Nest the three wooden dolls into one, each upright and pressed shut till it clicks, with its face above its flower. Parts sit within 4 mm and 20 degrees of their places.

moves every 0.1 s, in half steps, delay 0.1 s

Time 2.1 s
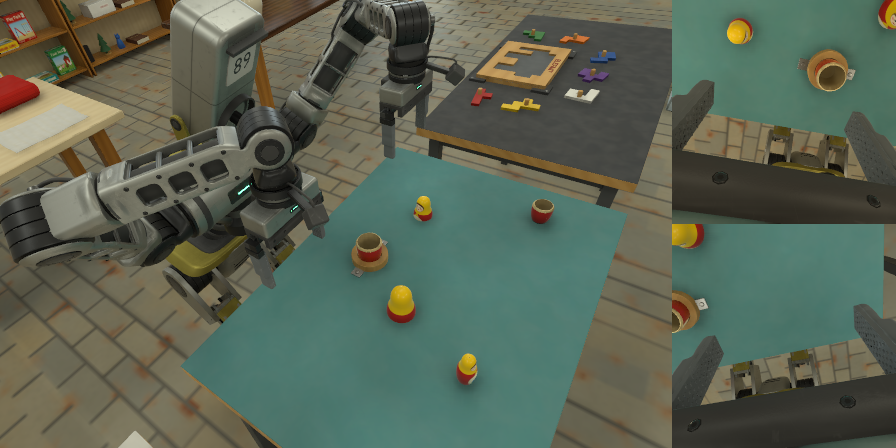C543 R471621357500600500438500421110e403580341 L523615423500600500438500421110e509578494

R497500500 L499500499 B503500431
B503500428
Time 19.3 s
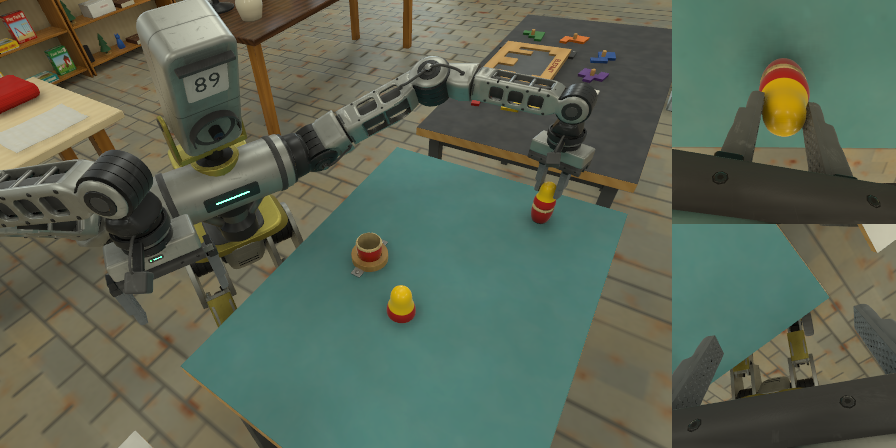C543 R432621341500600500411500454110e363580355 L605663431500600500434500575033e543607469

L500512500
hold
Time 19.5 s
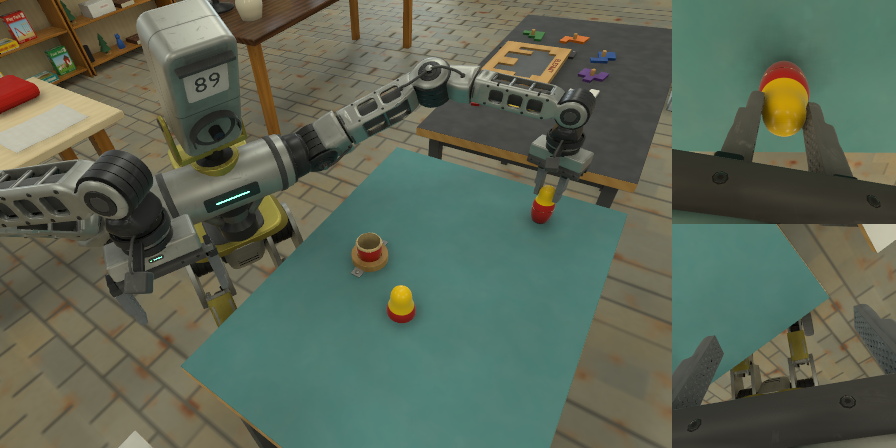C543 R432621341500600500411500454110e363580355 L605664431500600500434500575033e544608470

hold
L500510500
L500518500
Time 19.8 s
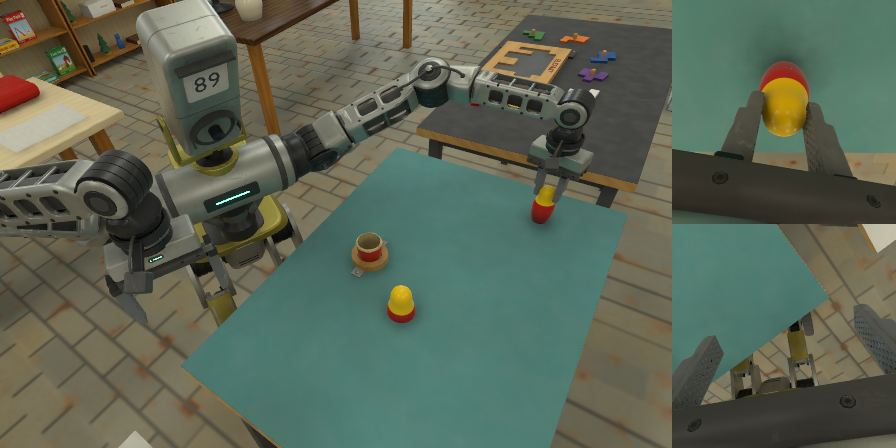C543 R432621341500600500411500454110e363580355 L605665431500600500434500575033e544608470

L500526500
L500532500
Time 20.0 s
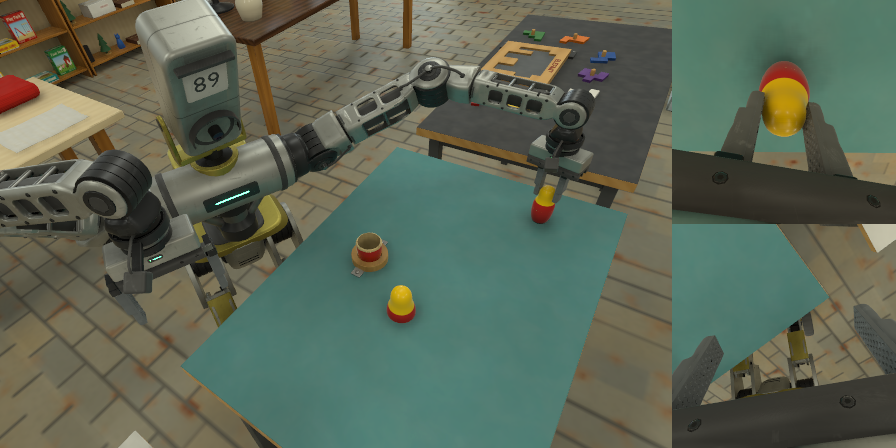C543 R432621341500600500411500454110e363580355 L605665431501600500434500575033e544608470

L501532501
L501528501
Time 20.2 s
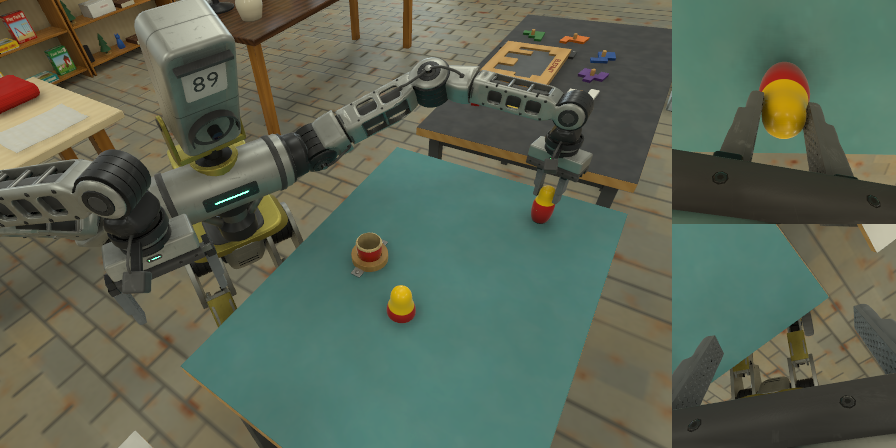C543 R432621342500600500411500454110e363580355 L605665431501600500434501575034e544608470

L501520501
L501510501
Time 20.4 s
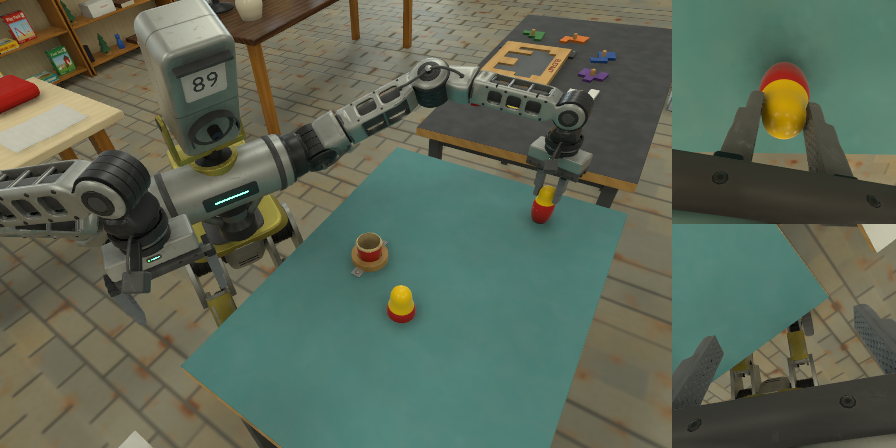C543 R432621341500600500411500454110e363580355 L605665431501600500434501575034e544609470

L501492501
L500474500
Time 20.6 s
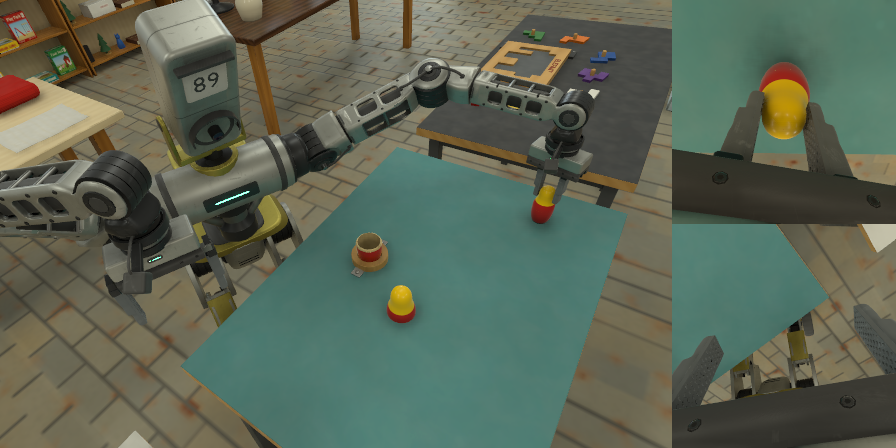C543 R432621341500600500411500454110e363580355 L605665431501600500434500575034e544609470

L499464499
L500472500
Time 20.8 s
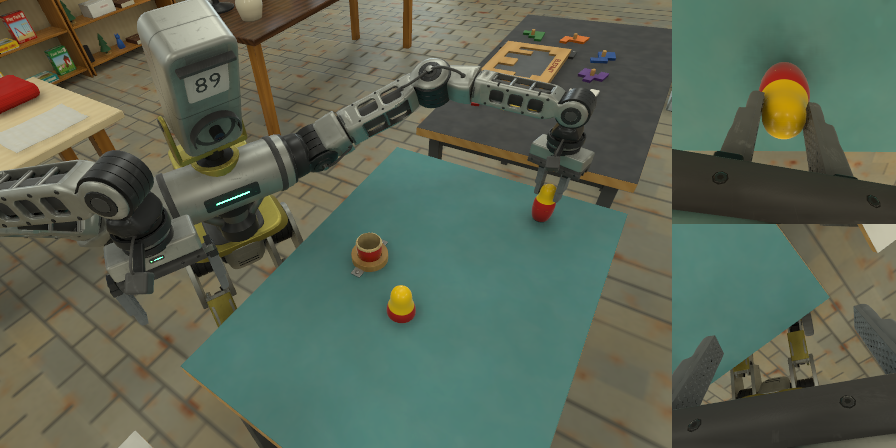C543 R432621341500600500411500454110e363580355 L605664431500600500434500575034e543608469

L500486500
hold
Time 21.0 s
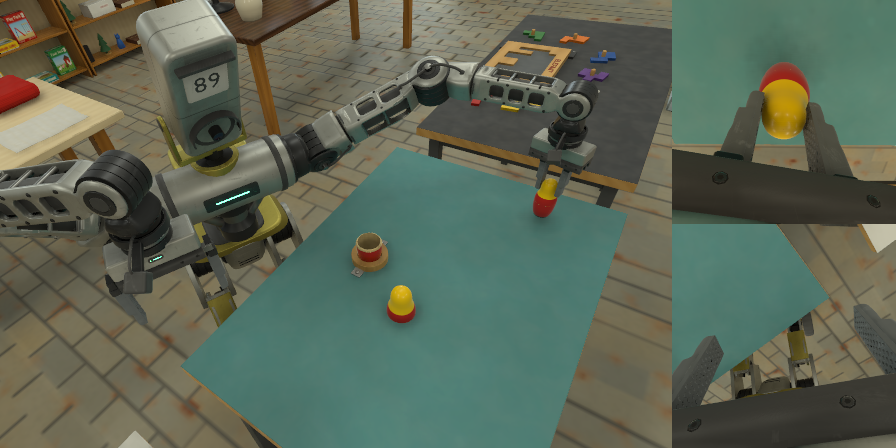C543 R432621341500600500411500454110e363580355 L605660431500600500434500575034e543607469

hold
hold
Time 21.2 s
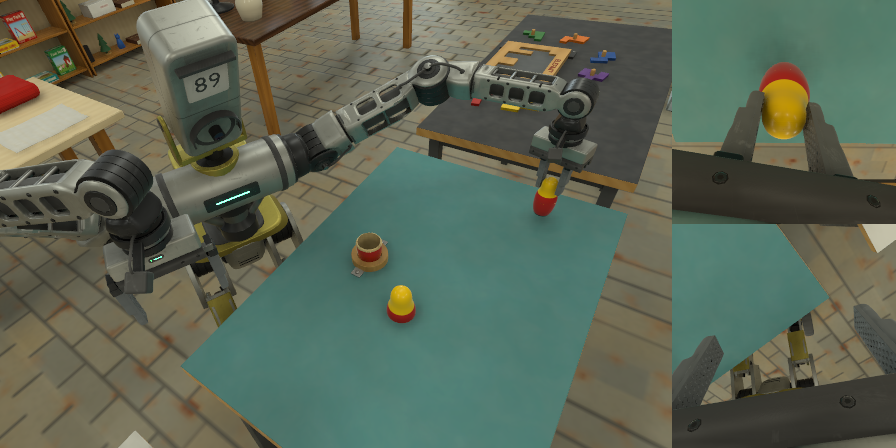C543 R432621341500600500411500454110e363580355 L605659431500600500434500575034e543606469

L503498486500494500500
L505494468500486500500
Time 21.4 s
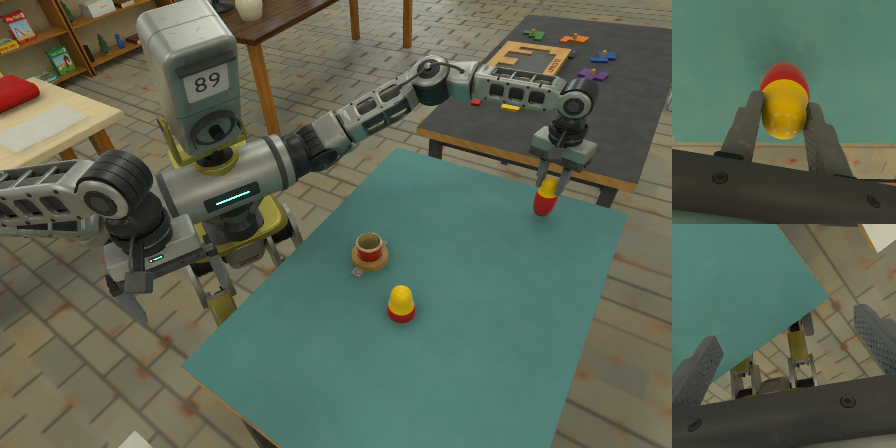C543 R432621341500600500411500454110e363580355 L605659431500600500433500574034e543606469

L496488440500474500500
L483484423500464500500
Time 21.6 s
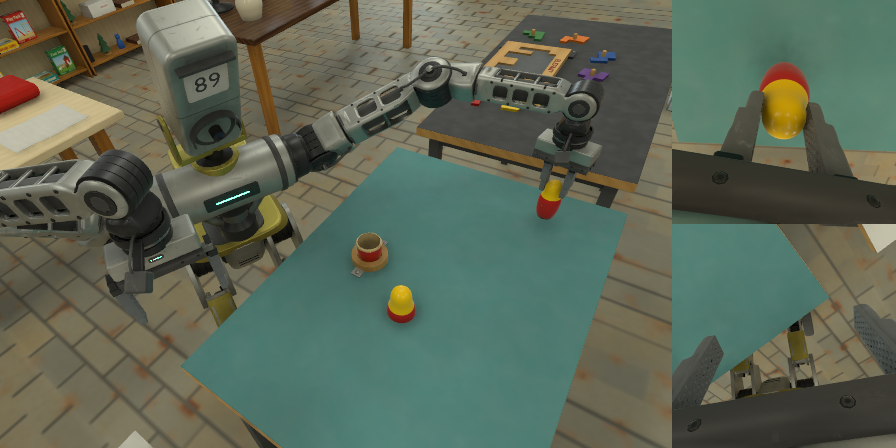C543 R432621341500600500411500454110e363580355 L605658426500600500428500569034e543606465

L455482425500460500500e487468471
L430482437499462499500
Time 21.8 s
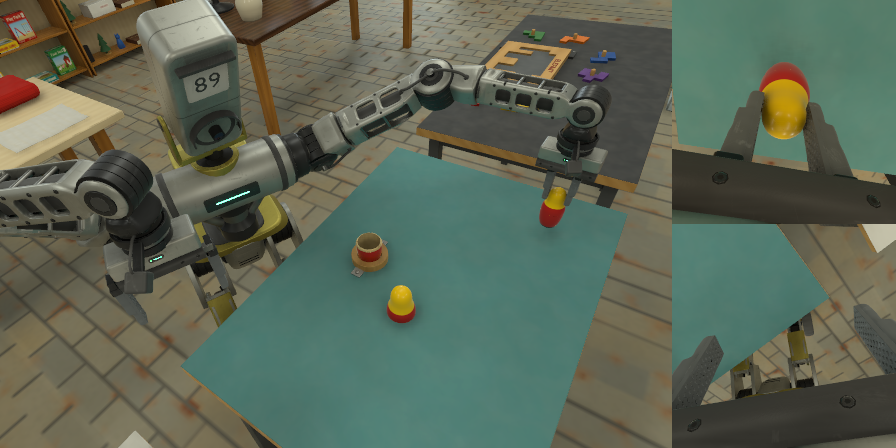C543 R432621341500600500411500454110e363580355 L603656417500600501419500558034e543604459

L412482456499466499500
L403486470499470501500
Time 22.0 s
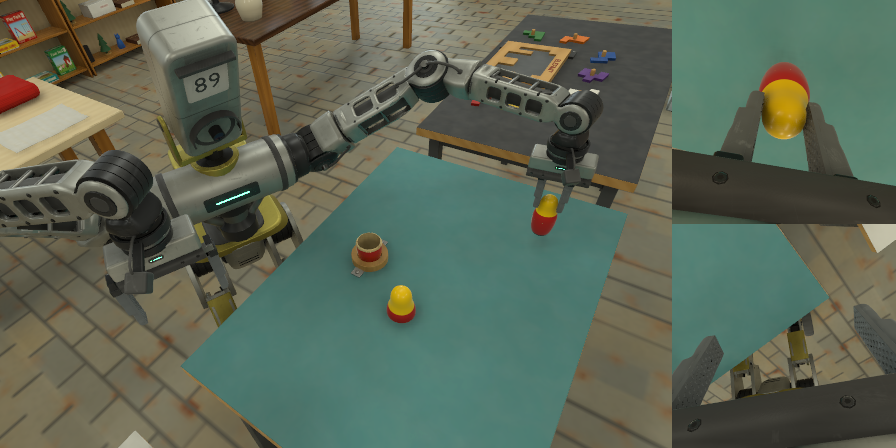C543 R432621341500600500411500454110e363580355 L594654411501600500411501546034e541599459

L402488480499474501500
L400490487500476503500e473468536
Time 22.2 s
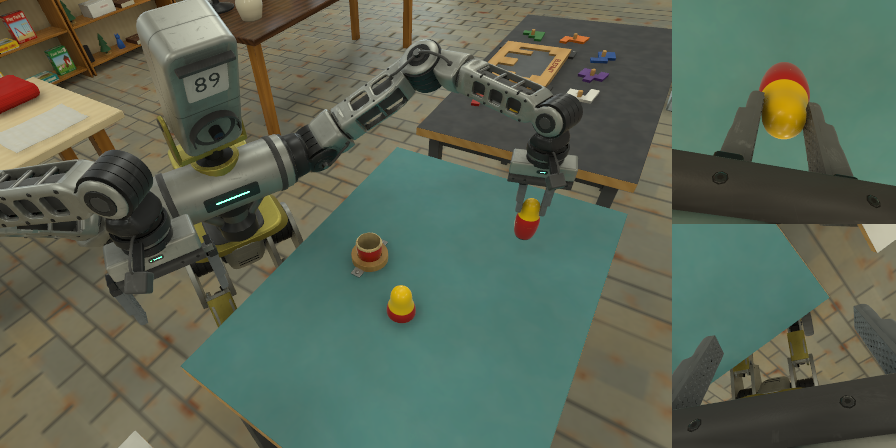C543 R432621341500600500411500454110e363580355 L583653408501600500407501536034e538596464

L397490492500478503500e471468533
L397490495501480501500e472472532
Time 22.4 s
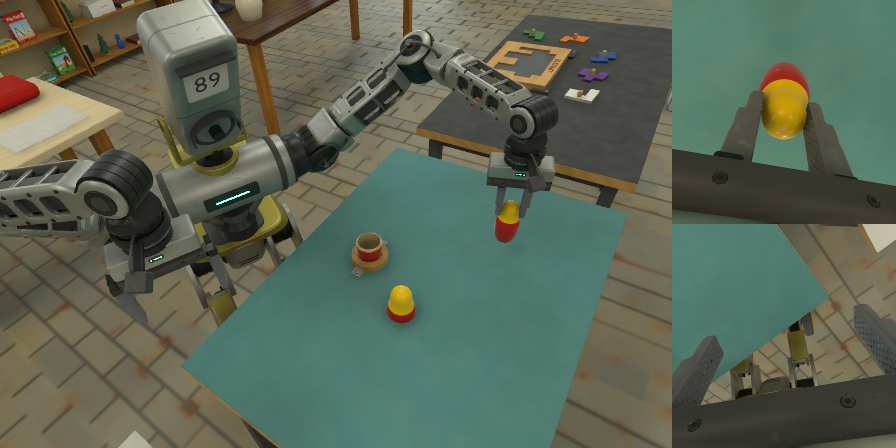C543 R432621341500600500411500454110e363580355 L572652407501600500404500528034e536592468

L398492499500482500500e472474529
L398492502499482501500e471474527
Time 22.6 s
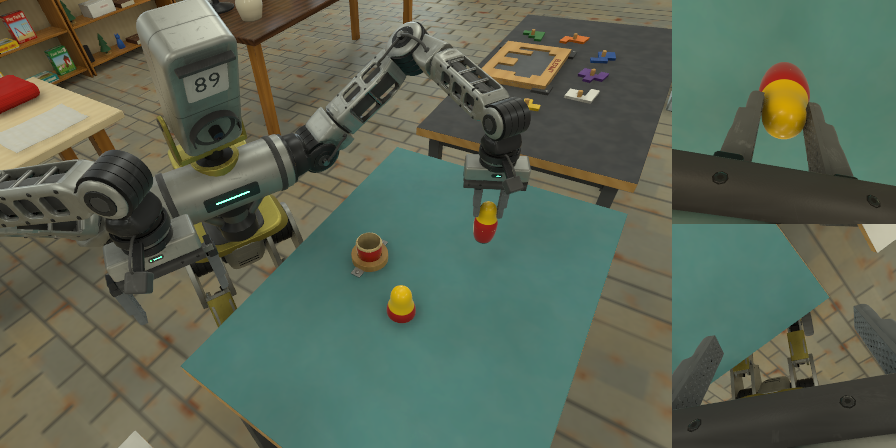C543 R432621341500600500411500454110e363580355 L560651406501600500402501521034e532589471

L397492503500484503500e471478524
L398494505501484501500e484494523
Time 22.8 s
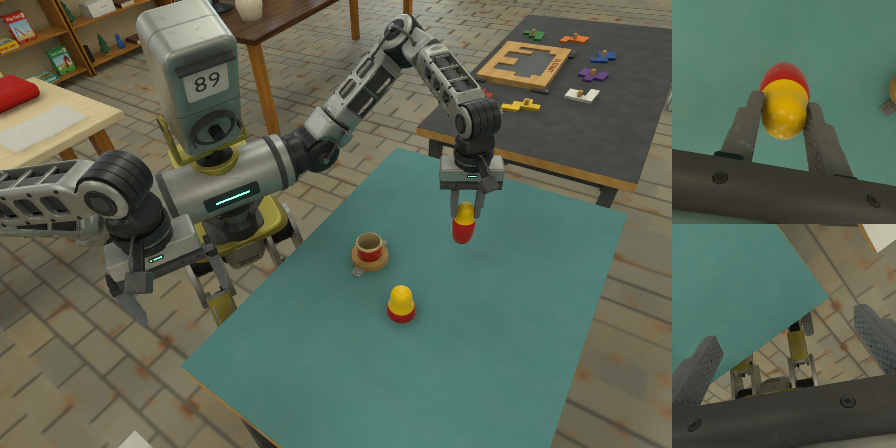C543 R432621341500600500411500454110e363580355 L549650407501600500401501514034e529586475

L398494505499486501500e489498521
L399492506499486501500e495502518
